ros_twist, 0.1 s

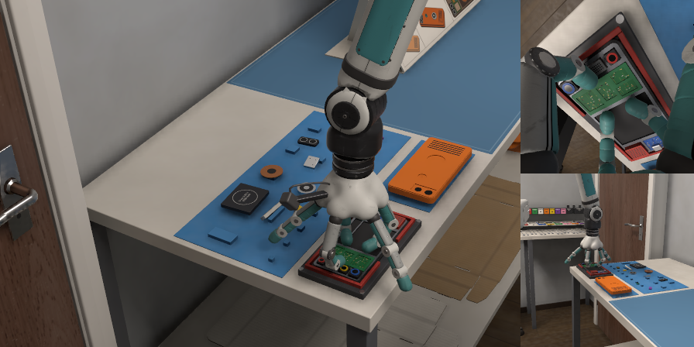R 436 282 19, -2 9 -100, 18 -98 -10, 42, tips 0 -29 133, 111 -36 131, 17 24 133, -17 24 133, -110 -36 131. Base. Camera -211 1068 874, 60 -57 -57, -72 -69 -6

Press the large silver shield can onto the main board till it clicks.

twist: {linear: {x: -0.002, y: -0.009, z: 0.026}, angular: {x: 0.00, y: 0.00, z: 0.00}}
gripper: {position: 0.043}
thumb: {thumb_x: 0.000, thumb_y: 0.000, thumb_z: 0.000}
index: {index_x: 0.000, index_y: 0.000, index_z: 0.000}
middle: {middle_x: 0.000, middle_y: 0.000, middle_z: 0.000}
ring: {ring_x: 0.000, ring_y: 0.000, ring_z: 0.000}
little: {little_x: 0.000, little_y: 0.000, little_z: 0.000}
cmd_vel: {linear: {x: 0.000, y: 0.000}, angular: {z: 0.00}}
